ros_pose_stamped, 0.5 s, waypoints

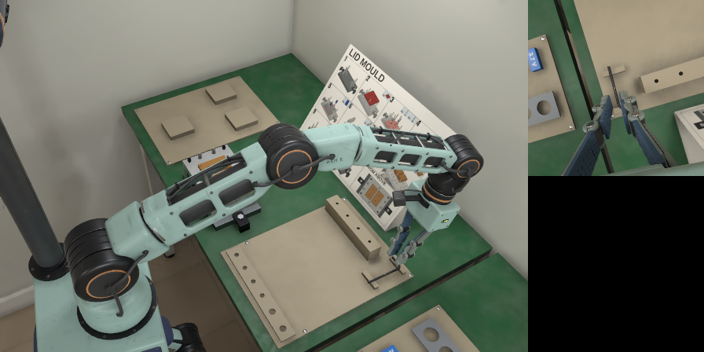R 637 -30 85, -27 -3 -96, -13 99 1, 16. Base. Camera 115 -566 1059, 23 64 -73, 94 -33 1
pose: {position: {x: 0.6372, y: -0.0302, z: 0.0850}, orientation: {x: 0.063, y: -0.989, z: 0.006, w: 0.135}}
gripper: {position: 0.0159}
base: {forward: 0.0000, left: 0.0000, turn_left: 0.000}

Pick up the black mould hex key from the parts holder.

pose: {position: {x: 0.6378, y: -0.0326, z: 0.0267}, orientation: {x: 0.066, y: -0.989, z: 0.009, w: 0.131}}
